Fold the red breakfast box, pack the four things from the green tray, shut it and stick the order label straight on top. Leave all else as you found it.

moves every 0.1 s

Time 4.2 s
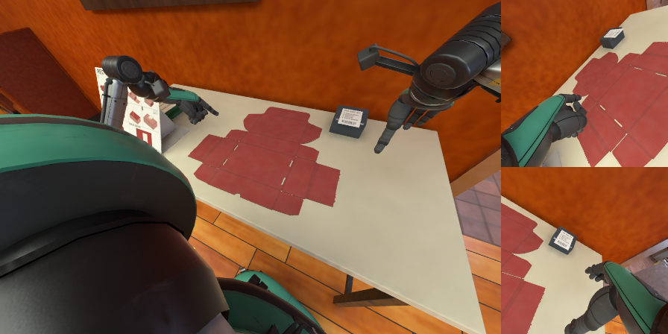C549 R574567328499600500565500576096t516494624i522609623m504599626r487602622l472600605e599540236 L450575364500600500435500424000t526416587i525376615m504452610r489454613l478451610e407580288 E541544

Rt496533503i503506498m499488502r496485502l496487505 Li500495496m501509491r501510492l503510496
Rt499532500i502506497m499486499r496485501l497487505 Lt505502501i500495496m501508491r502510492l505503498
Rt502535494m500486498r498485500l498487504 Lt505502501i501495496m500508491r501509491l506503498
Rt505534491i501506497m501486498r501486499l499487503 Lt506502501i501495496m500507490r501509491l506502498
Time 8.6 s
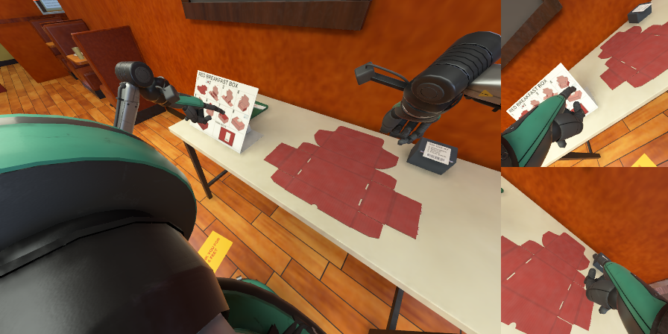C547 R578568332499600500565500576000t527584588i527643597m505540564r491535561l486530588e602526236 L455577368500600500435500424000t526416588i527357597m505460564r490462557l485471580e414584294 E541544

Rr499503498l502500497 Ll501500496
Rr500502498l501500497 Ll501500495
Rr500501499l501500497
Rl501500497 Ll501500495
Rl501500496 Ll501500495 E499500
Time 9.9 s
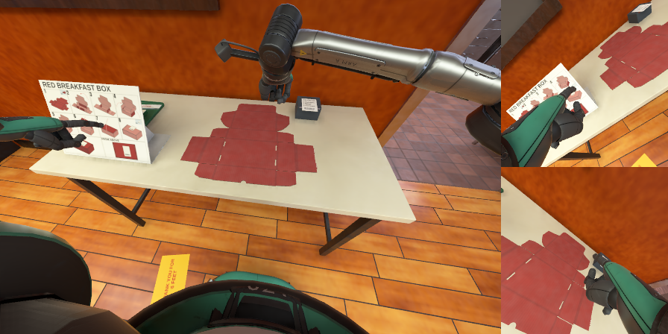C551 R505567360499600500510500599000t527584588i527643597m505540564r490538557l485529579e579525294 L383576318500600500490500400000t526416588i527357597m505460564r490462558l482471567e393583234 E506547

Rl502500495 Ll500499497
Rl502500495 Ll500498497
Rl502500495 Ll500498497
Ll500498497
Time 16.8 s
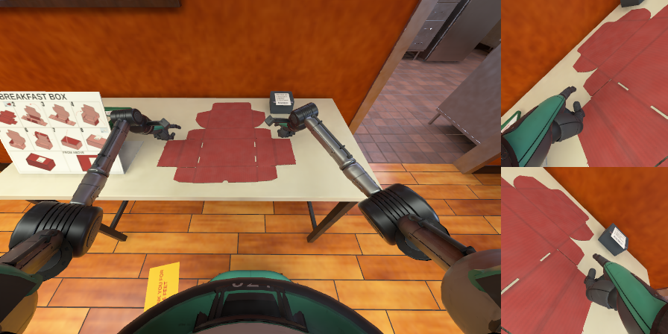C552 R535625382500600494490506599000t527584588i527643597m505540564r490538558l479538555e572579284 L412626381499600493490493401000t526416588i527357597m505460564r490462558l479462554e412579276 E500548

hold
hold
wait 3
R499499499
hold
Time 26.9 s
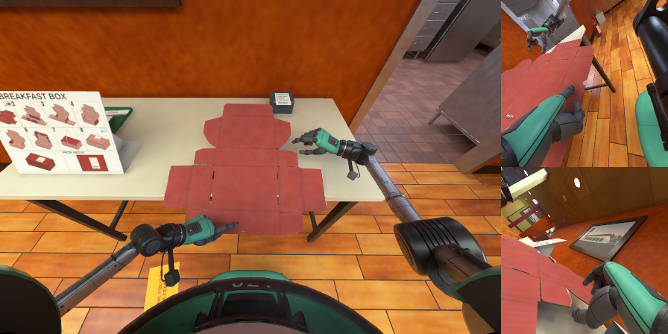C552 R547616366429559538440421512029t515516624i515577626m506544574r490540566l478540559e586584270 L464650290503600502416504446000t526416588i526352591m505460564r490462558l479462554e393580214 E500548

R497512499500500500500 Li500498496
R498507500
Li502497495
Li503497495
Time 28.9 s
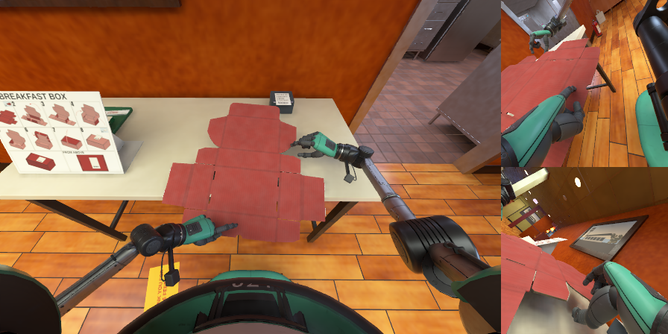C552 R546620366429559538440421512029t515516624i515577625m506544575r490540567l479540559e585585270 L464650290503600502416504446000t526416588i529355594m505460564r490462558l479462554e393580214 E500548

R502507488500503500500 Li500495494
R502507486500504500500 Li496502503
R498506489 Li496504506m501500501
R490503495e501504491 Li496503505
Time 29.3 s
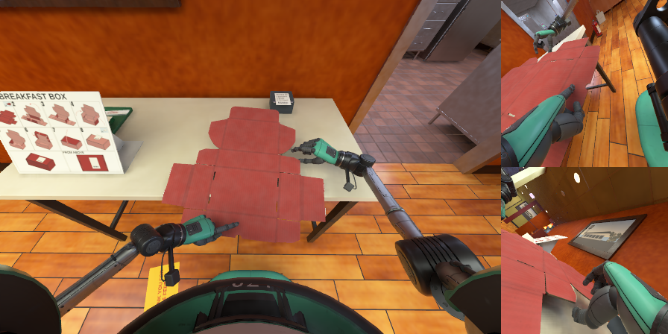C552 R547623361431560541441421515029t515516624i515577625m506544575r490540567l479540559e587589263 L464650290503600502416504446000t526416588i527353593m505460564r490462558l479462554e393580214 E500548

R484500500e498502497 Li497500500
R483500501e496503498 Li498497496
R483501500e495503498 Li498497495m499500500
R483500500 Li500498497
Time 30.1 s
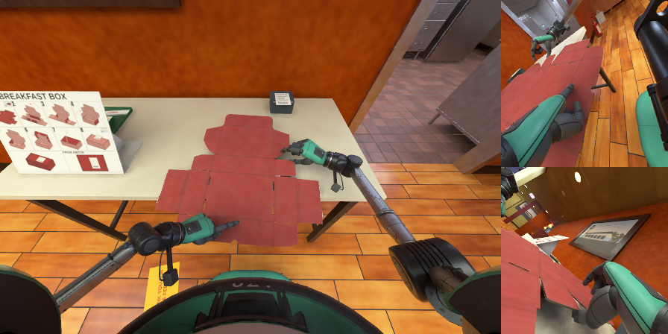C552 R537623361431560541441421515030t515516624i515577625m506544575r490540567l479540559e584591262 L465646290503600502416503447000t526416588i528350588m505460564r490462558l479462554e392579214 E500548

L505470509498504505500i500503504m501500499
L510475518497508510500i498502504
L514480526496511513500i498504505
L516481529496512514500i498504505
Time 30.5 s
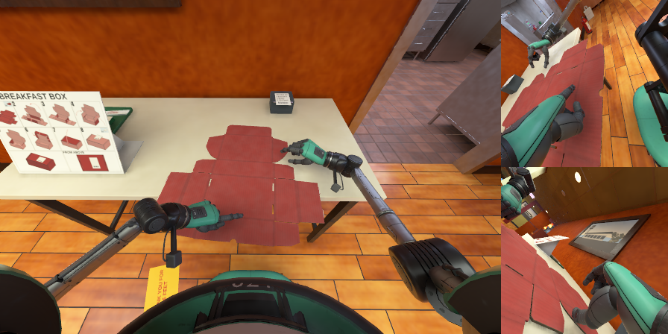C552 R537623361431560541441421515030t515516624i515577625m506544575r490540567l479540559e584591262 L468636297491600499411491455000t526416588i528353593m506460564r490462558l479462554e394584226 E500548

L516481529496511514500i499500500e529522556
L516480529497511515500i500496495m499500500e532517556
L515480528497512515500i501496495
L515481528496512514500
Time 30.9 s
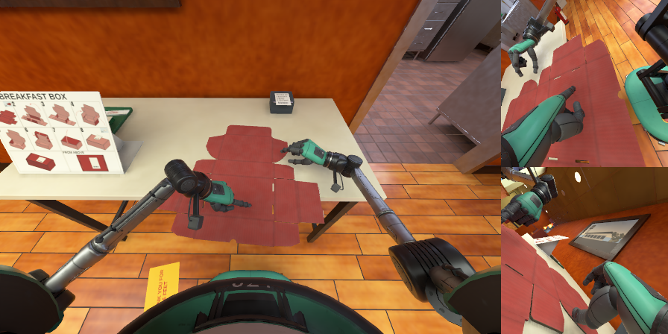C552 R537623361431560541441421515030t515516624i515577625m506544575r490540567l479540559e584591262 L473628309470595497409470471000t526416588i527354594m505460563r490462558l479462554e407591249 E500548

L516483529496511513500
L518485530497510512500i500501501
L522493532498507509500
L528503536
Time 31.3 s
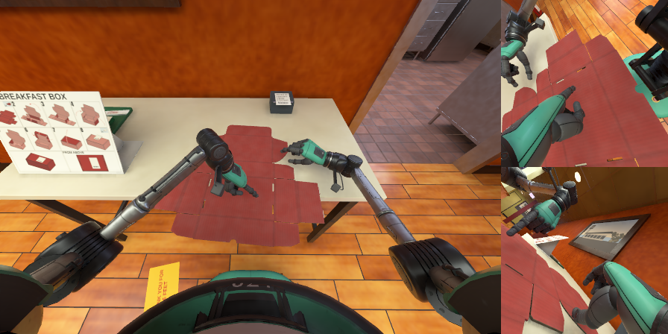C552 R537623361431560541441421515030t515516624i515577625m506544575r490540567l479540559e584591261 L480622322454588498413454485000t526416588i527355595m505460563r490462558l479462554e421589270 E500548

R500500499 L525510529500501501500i499502502
R500500498 L513512515
R500501498 L504512504
R499501498 L499511499
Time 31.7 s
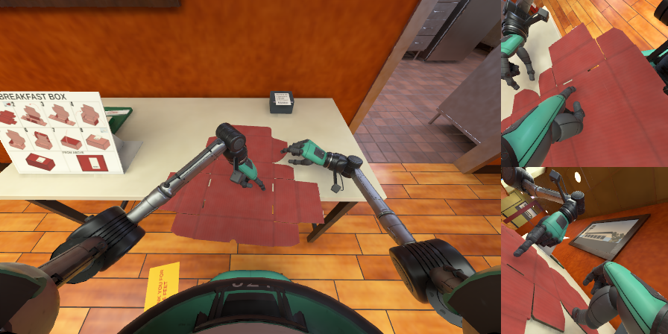C552 R537623360431560541441421515030t515516624i515577625m506544575r490540567l479540559e584591261 L487626329452588497413452486000t526416588i526357597m505460563r490462558l479462554e428587275 E500548

R499501498 L499510499
R500501498 L500510500
R501501498 L500509500i501500501
hold
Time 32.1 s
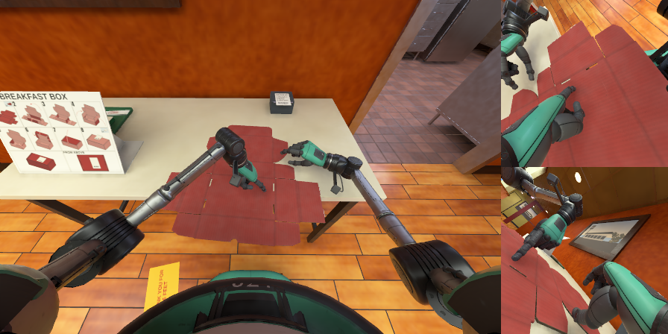C551 R537624360431560541441421515030t515516624i515577625m506544575r490540567l479540559e584591261 L487629330454589498412455486000t526416588i527355595m505460563r490462558l479462554e428588274 E500548

L499507499i501502503
Li501502503
Li501499498
Li501496495
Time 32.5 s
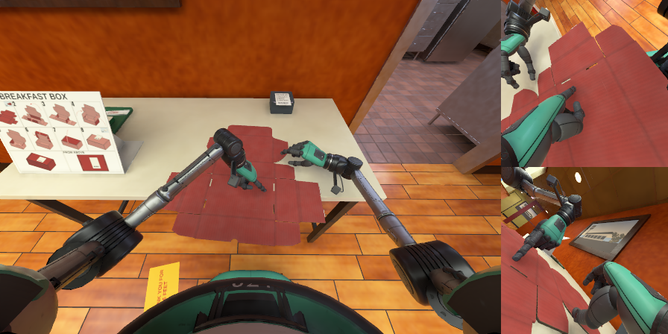C552 R537624360431560541441421515030t515516624i515577625m506544575r490540567l479540559e585591261 L487629330456590499411456486000t526416588i527355596m505460563r490462558l479462554e428589274 E500548

R501500501 L500505500
R507497504500499500500 L501505504500498504500
R514494508500498500500 L502504508500497504500i501497495
R518493510500498500500 L502503511500496504500i498497495
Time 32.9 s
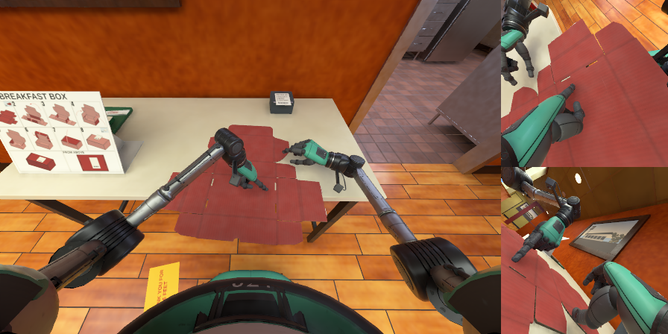C552 R539623361430559540441421514030t515516624i515577625m506544575r490540567l479540559e585590263 L487630331455589498412456484000t526416588i530351590m505460563r490462558l479462554e429588274 E500548

R518494509500498500500 L502503512499496503500i495497496
R518493509500497500500 L502503512500496503500i493499498
R517493508 L501502512500496503500i492502503
R510495505 L501501512500496502500i493508512
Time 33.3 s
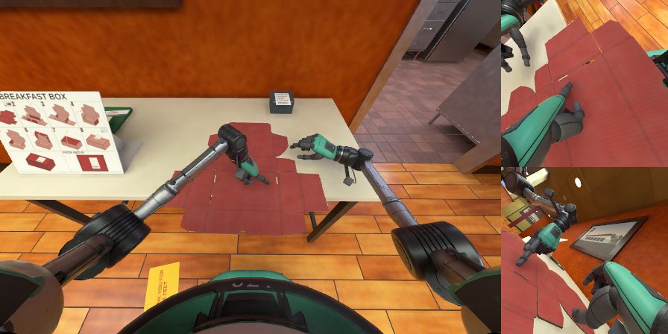C552 R546620364429559538440421512030t515516624i515577625m506544575r490540567l479540559e586586269 L488630336454589495413454480000t526416588i525348584m505460563r490462558l479462554e432587277 E500548

R504498502500499500500 L501501511500496502500i496508512
L500502507i501509512
Li505509512
Li508506508
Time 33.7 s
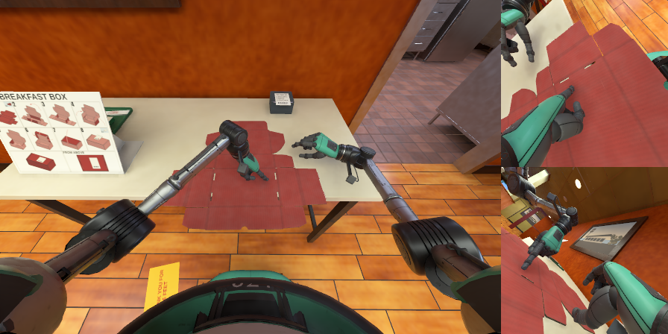C552 R547619365428559537440420511030t515516624i515577625m506544575r490540567l479540559e586585271 L489629339455589494413455478000t526416588i525353592m505460563r490462558l479462554e433586279 E500548

Li509504505
Li509502502
Li507501501
L496497494499500502500i504501500
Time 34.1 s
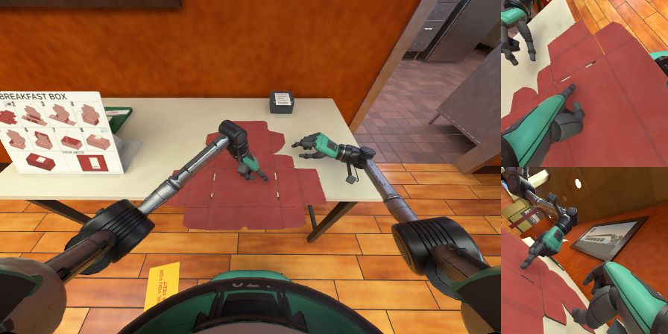C552 R547619365428559537440421511030t515516624i515577625m506544575r490540567l479540559e586585270 L489630339455589494414455476000t526416588i531352590m505460563r490462558l479462554e433586279 E500548

R500500500 L495484486499499501500i500501501
L491481474501496498500i494499500
L485491462502493494500
L480504453502491491500i496499499
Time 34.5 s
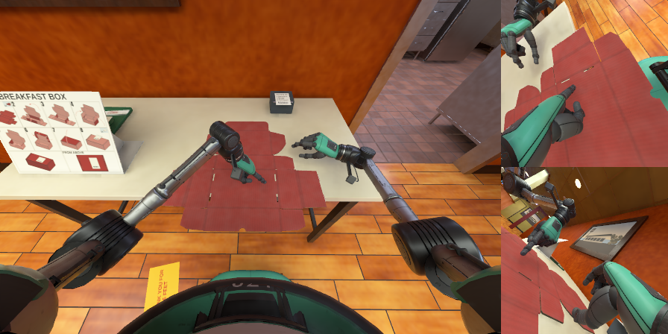C552 R547620365428559537440420511030t515516624i515577625m506544575r490540567l479540559e585585270 L485625329460591493413460471000t526416588i528353592m505460563r490462558l479462554e425589271 E500548

L479508451502490490500i499503504
L479509451502490489500i500504505
L479509451502490489500i500502503e462502437
L480509450502490489500i500501501
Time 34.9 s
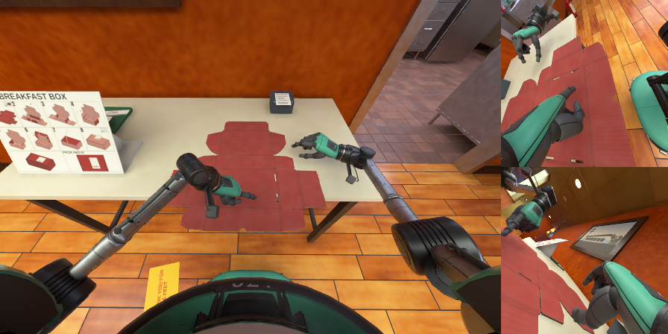C552 R547620365428559537440421511030t515516624i515577625m506544575r490540567l479540559e586585270 L478629309476597493413475458000t526416588i527356596m505460563r490462558l479462554e409593248 E500548

L480509450502490489500
L482512456502492491500
L487516467502494493500
L492518480501496496500
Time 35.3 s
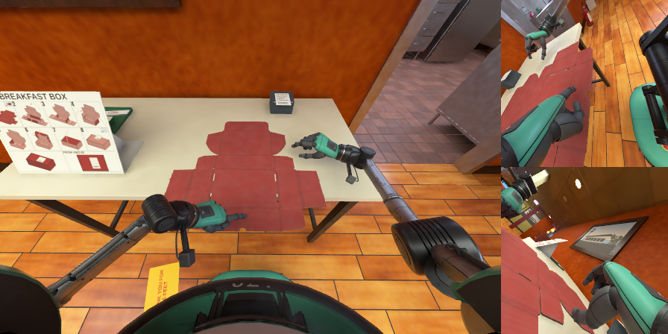C552 R547619365428559537440421511030t515516624i515577625m506544575r490540567l479540559e586585271 L471634292490599495416488447000t526416588i527356597m505460563r490462558l479462554e396585224 E500548

L496517491500498498500
L498515498501500498500
L499513500502500498500
L498512500502500497500i500501501
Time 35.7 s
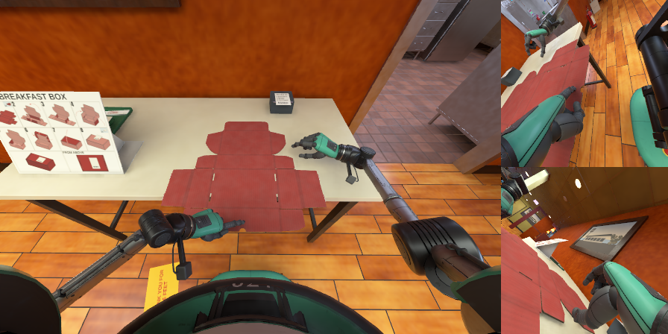C552 R547620365428559537440421511030t515516624i515577625m506544575r490540567l479540559e586585270 L470640289493600496416492446000t526416588i527356596m505460563r490462558l479462554e394583220 E500548

L498513500502500497500i499502502
R501501501 L498513501502500497500i499503503
R502502503 L498512501502500497500i498504504
R502504504 L498512501502499497500i498504504
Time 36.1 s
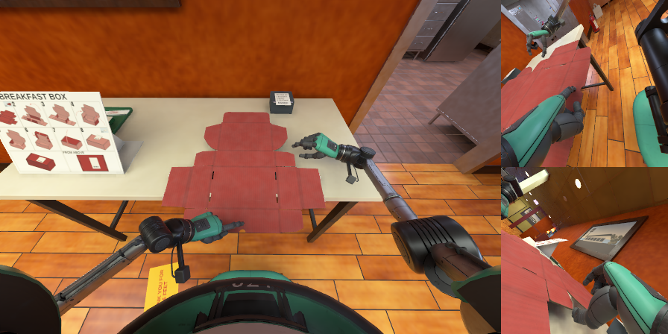C552 R548620365428559537440421511030t515516624i515577625m506544575r490540567l479540559e585584271 L470645290498600499416498446000t526416588i527357597m505460563r490462558l479462554e393582218 E500548

R502504505 L498511502502499497500
R502503504 L499508501i498501502
L499504500501500499500i499501502
hold
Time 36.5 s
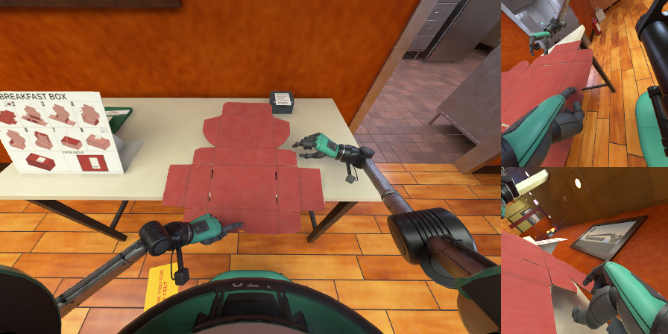C552 R548621366428559537440420511030t515516624i515577625m506544575r490540567l479540559e584583274 L469648290502600501416502446000t526416588i526358599m505460563r490462558l479462554e393581217 E500548

Li500499499
Li501498497
R499502498 Li502497496
R497506494500502500500 L500499501i502497495
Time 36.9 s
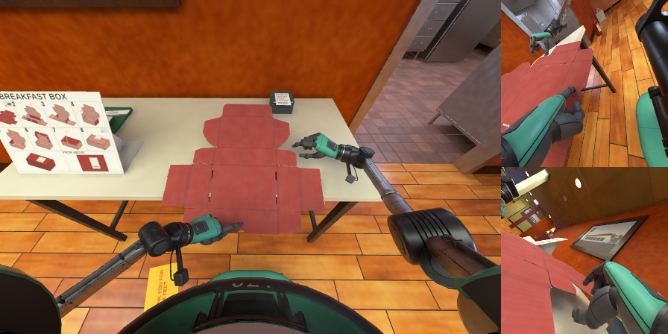C552 R548622366428559537440421511030t515516624i515577625m506544575r490540567l479540559e584583274 L469648290502600502416503446000t526416588i527356596m505460563r490462558l479462554e393581217 E500548

R495510491500503500500
R495511489500503500500 L501498500i499500500
R492508491500502500500 Li498503505
R488505496 L500499500i496503505
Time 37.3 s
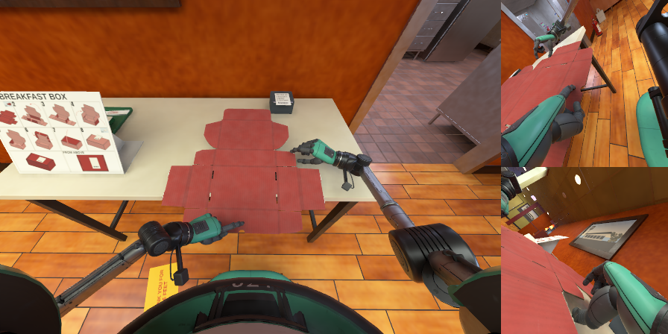C552 R546626363430559540440421514030t515516624i515577625m506544575r490540567l479540559e584587267 L469648290502600502416503446000t526416588i528354594m505460563r490462558l479462554e393581217 E500548

R484502499 Li496504505
R483500500 Li496506507
R483500500e498503497 Li497506507
R483501500 Li499505506
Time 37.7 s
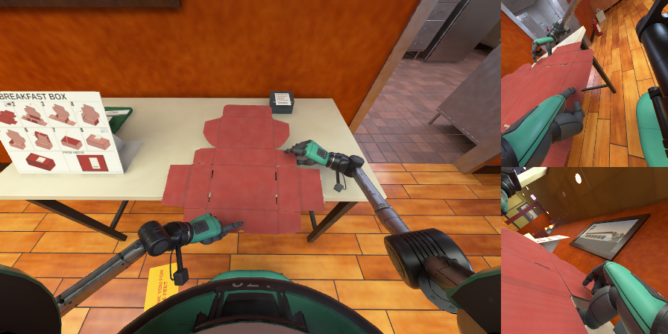C552 R539626362430559540441421514030t515516624i515577625m506544575r490540567l479540559e583589266 L469648290502600502416503446000t526416588i524359600m505460563r490462558l479462554e393581217 E500548

R487501500 L500496500i501501501
R493500500 L500489500i504496495
L501480504499502502500i505496495
L504471511498504505500i505497495
